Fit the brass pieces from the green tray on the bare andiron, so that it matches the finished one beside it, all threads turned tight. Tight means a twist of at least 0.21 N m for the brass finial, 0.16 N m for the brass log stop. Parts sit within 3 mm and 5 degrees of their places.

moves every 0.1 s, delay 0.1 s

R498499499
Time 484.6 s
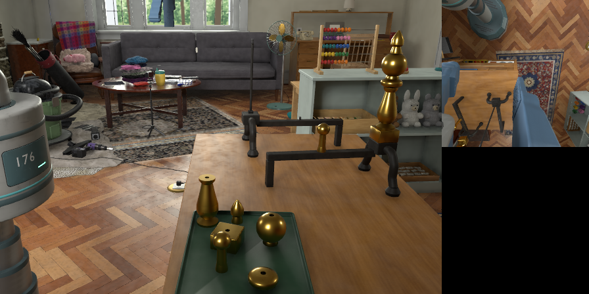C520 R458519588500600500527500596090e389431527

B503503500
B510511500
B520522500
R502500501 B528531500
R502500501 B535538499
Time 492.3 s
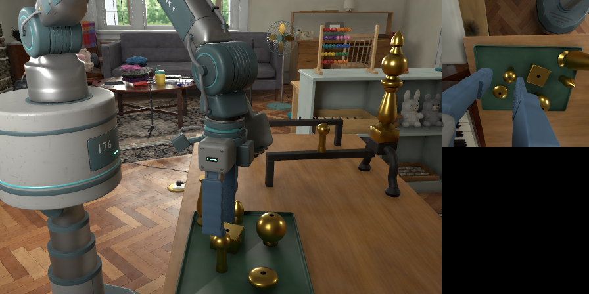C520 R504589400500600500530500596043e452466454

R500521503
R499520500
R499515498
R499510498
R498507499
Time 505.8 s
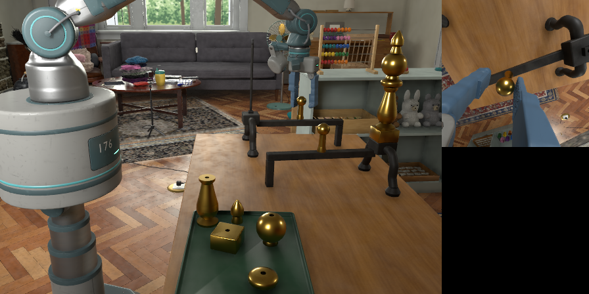C520 R561579562500600500412500547046e478471540

hold
hold
R498498499500500500460
R499498499500500500460
R499498499500501499460
hold
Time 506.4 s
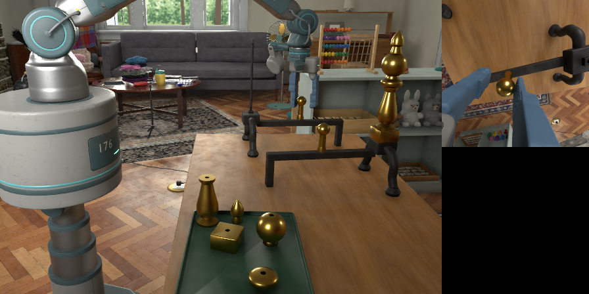C520 R561579562499600500410500544046e479471540

R498499499500500500470
hold
R498499500500502500500
R499499501500515500500
R501499502500530500500
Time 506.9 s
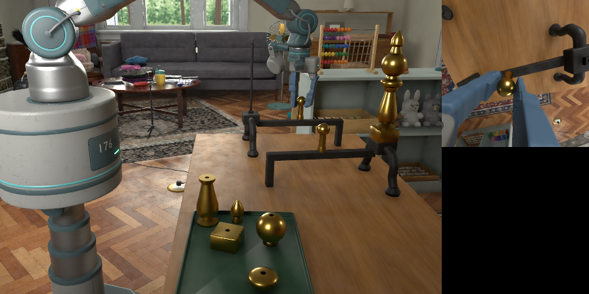C520 R561579562500600499413500549028e478471540

R503499503500542500500
R504499503500550500500
R505499502501553499500
R506499501500553499500
R506499500500553499500
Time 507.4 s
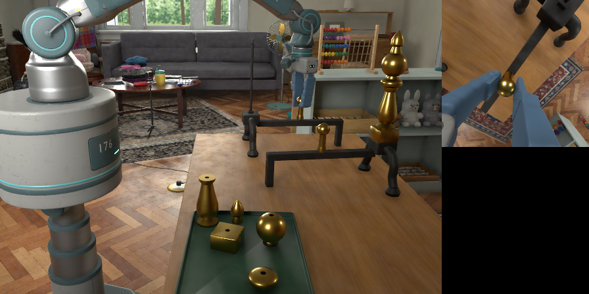C520 R564579564499600499481500598028e480475541

R506499498500553499500
R505499497500553499500
R505499495500553499500
R504499494500553499500
R503499493500553499500
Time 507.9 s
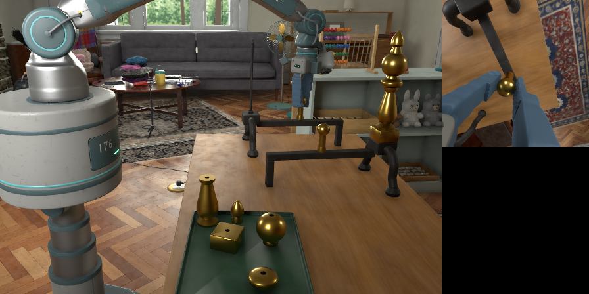C520 R567579563499600500566501575028e482478540

R501499493500553499500
R500499492499553499500
R499499492499553499500
R497499492499553500500
R496499493500553500500
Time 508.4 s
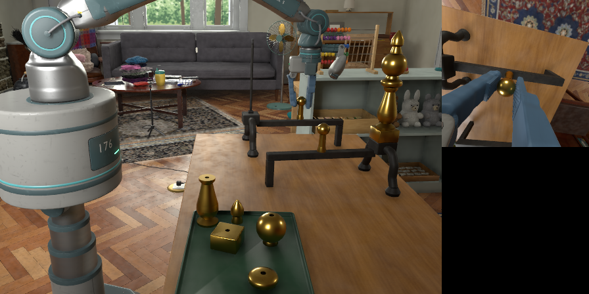C520 R568579560500600500599500484028e482478539

R495499494500552500500
R495499495499545500500
R495499496499536500500
R496499498499521500500
hold
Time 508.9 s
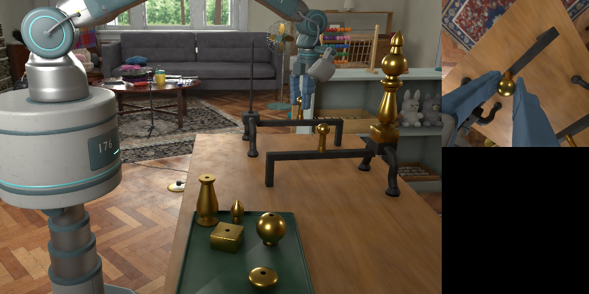C520 R566579557500600500550500413028e481476537

R499498499500501500500
hold
hold
R499498499500500500517
hold
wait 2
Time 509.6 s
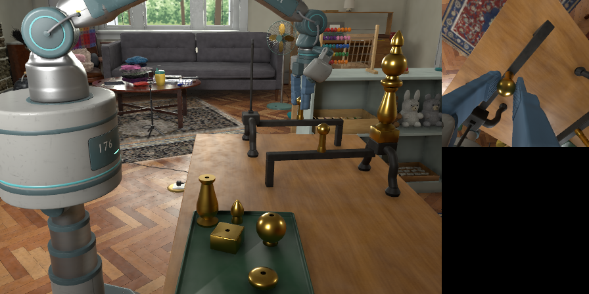C520 R566579557500600500544500410028e481475537

R498499500
hold
R499499500500497499500
R501498499500485499500
R504498499500470500500
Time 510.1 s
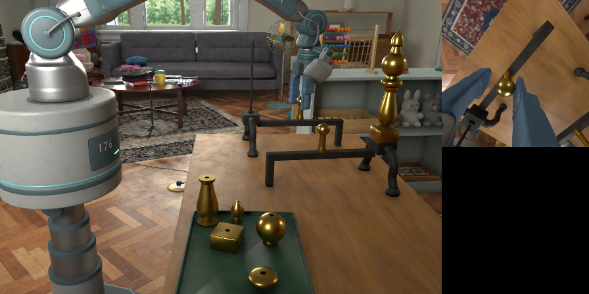C520 R566579557500600500545500411045e481475537

R505498501500458500500
R504499505500450500500
R503498508500447500500
R501498508500447500500
R499499508500447499500
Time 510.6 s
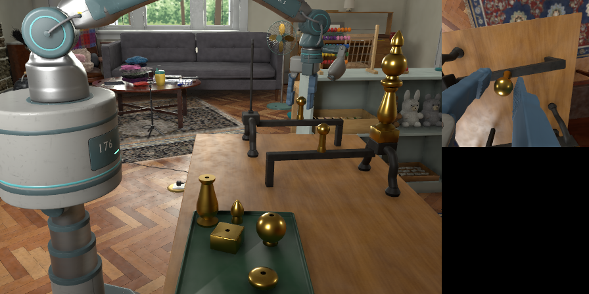C520 R569579559499600500595500470045e483479538

R497499508501447499500
R495498508501447500500
R494498507500447500500
R492498506500447500500
R491498505500447500500
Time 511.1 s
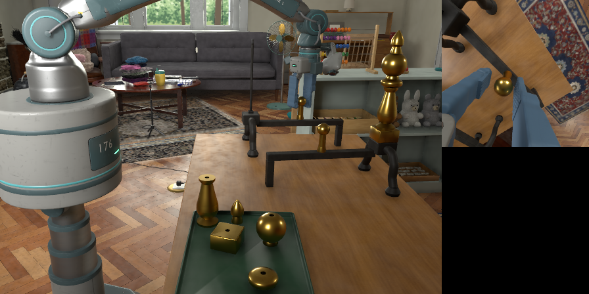C520 R568579563500600500576500565045e482479541

R490498503501447500500
R490498501501447500500
R489498499500447500500
R490499497500447500500
R491498495500447500500
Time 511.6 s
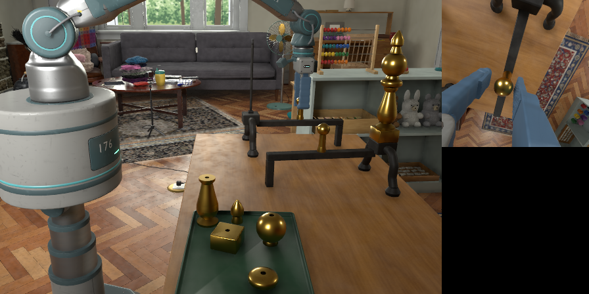C520 R563579565500600500484500599045e480474541

R492498493500449500500
R494498493500455500500
R497498494500463501500
R498499496500479501500
hold
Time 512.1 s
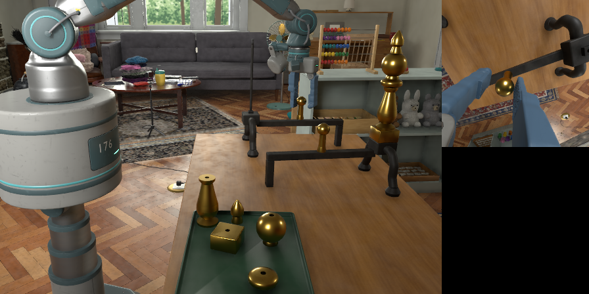C520 R561579562500600500413500550045e478471540

hold
R499498499500500500500
hold
hold
R498498500500500499460
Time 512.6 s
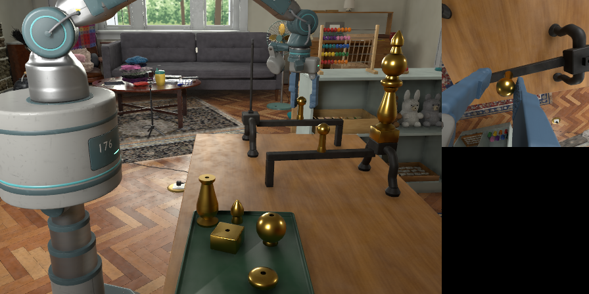C520 R561579562499600500411500545045e479471540

R498498500500500499460
R498498499500500500460
R499499499500500500464
hold
hold
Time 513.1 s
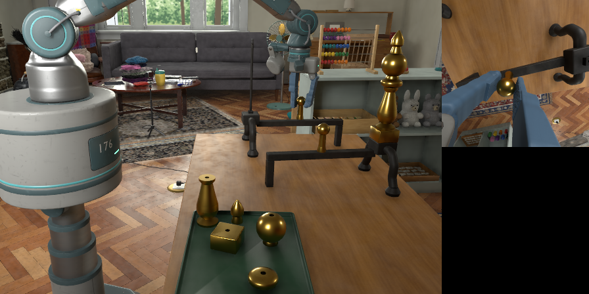C520 R561579562500600500410500545028e478471540

R499498499500503500500
R500498501500515500500
R501498502500530499500
R503498503499542499500
R504498503499550499500
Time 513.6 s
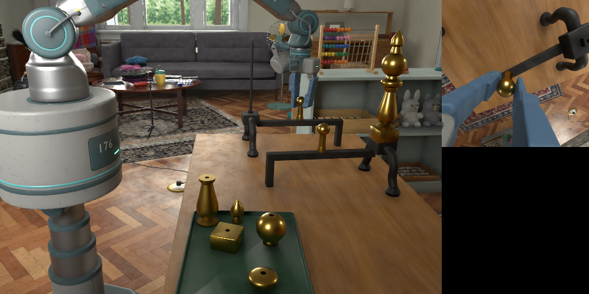C520 R561580563499600500429500570028e479472540

R505498502500553499500
R506498501500553499500
R506498499500553499500
R506498498500553499500
R506498496499553499500
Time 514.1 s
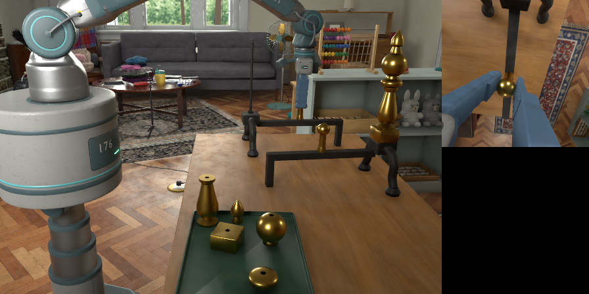C520 R565580564499600500521500598028e481476541

R505498495499553500500
R504498494499553500500
R503497493499553500500
R501497492499553500500
R500497492499553500500
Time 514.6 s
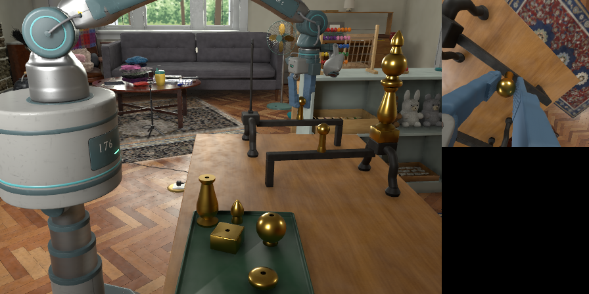C520 R568580562500600501594500533028e482479540

R499497492499553500500
R497497492499552500500
R496497493499553500500
R495497493500552501500
R495497495500546501500
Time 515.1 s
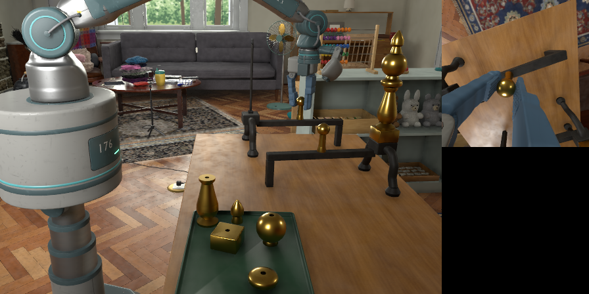C520 R567580558501600500572499431028e482476538

R495497496500537500500
R497497498500521500500
R498497499
hold
hold
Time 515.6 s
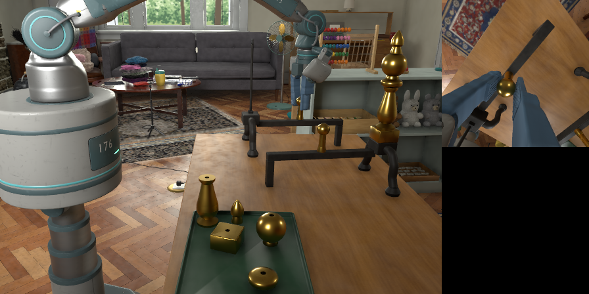C520 R566580557500600499544499410028e481475537

R499497499501500500518
hold
hold
hold
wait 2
R500499500500492500500
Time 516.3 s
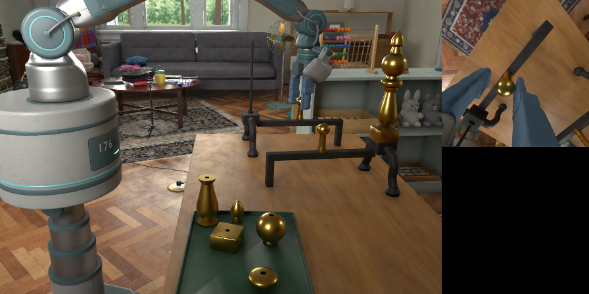C520 R566579557500600500544500410046e481475537

R503499499500477500500
R504499500500463500500
R504499503500454500500
R503498507500449500500
R502498508500447500500
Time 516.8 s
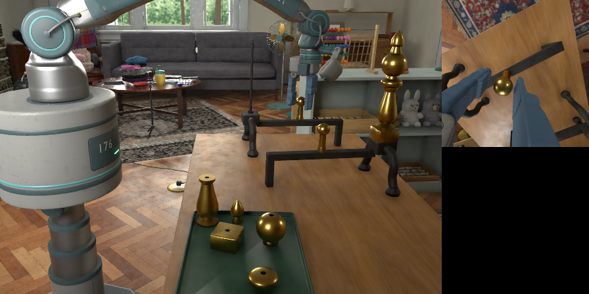C520 R568580557500600500582500443046e482478538

R500499508500447500500
R498499508501447500500
R496498508501447500500
R494498508501447499500
R493498507500447499500
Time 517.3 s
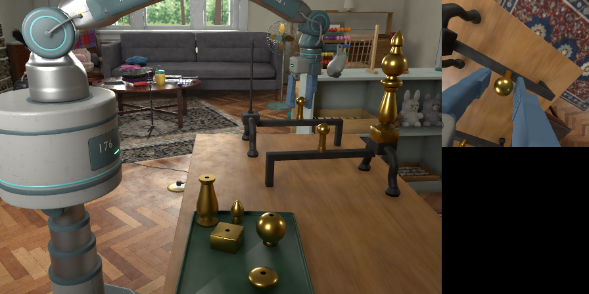C520 R569580562499600500592501539046e483480540

R491498505500447500500
R491498504500447500500
R490498502501447500500
R489498500500447500500
R489499498500447500500
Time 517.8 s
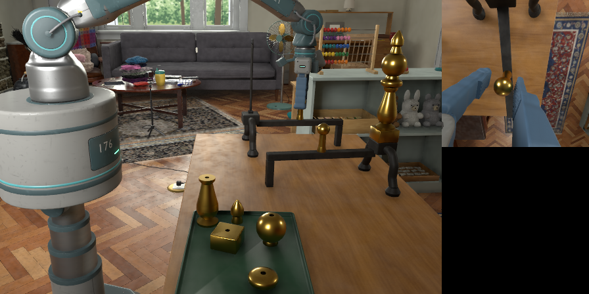C520 R565579565500600500515500599046e480476542

R490498497500447501500
R492498494500447501500
R494499493500451500500
R496498493500458500500
R497498494500471500500
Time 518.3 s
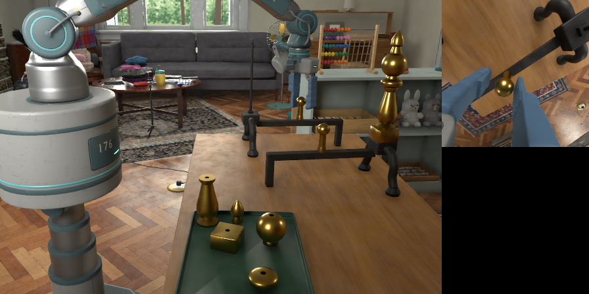C520 R561580563500600500420500561046e478471540

R498498497500487500500
hold
hold
hold
R499499499500500500460
